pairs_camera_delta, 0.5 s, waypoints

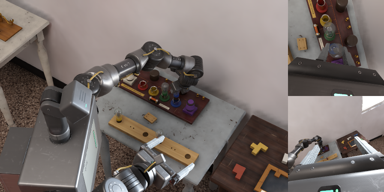R 90 167 1271, 66 -32 68, 69 62 -38, 110. L 164 -35 2210, -21 25 95, 88 -38 30, 39. Base. Camera 1798, -1 -65 -76

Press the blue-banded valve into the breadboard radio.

R: position x=+0 y=+0 z=+0 | L: position x=+1 y=+7 z=+9 rotation rx=+0.0 ry=+0.1 rz=+0.1 grip=-5 | base forward=+0 left=+0 turn_left=+0.0
